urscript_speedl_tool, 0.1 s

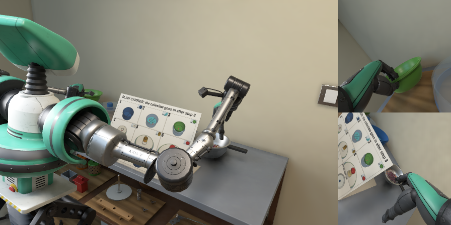R 202 391 883, 0 100 0, -4 0 100, 96, tips 15 -12 123, 21 106 124, 4 106 125, -12 107 122, -28 104 102. L -515 487 1517, -10 76 64, 11 65 -75, 0, tips 15 -40 123, 25 -53 126, 7 -56 125, -10 -43 56, -22 -41 51. Base. Camera 617, 2 35 94, 100 -5 0

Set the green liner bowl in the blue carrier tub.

speedl(in_tool([0.000, 0.000, 0.000, 0.00, 0.00, 0.00]), a=5) # right
rq_move(0) # right
set_thumb([0.000, 0.000, 0.000]) # right
set_index([0.000, 0.000, 0.000]) # right
set_middle([0.000, 0.000, 0.000]) # right
set_ring([0.000, 0.000, 0.000]) # right
set_little([0.000, 0.000, 0.000]) # right
speedl(in_tool([0.096, 0.039, -0.179, -0.02, 0.79, 0.87]), a=5) # left
rq_move(255) # left
set_thumb([0.000, 0.000, 0.000]) # left
set_index([0.000, 0.000, 0.000]) # left
set_middle([0.000, 0.000, 0.000]) # left
set_ring([0.000, 0.000, 0.000]) # left
set_little([0.000, 0.000, 0.000]) # left
set_base([0.000, 0.000, 0.00])
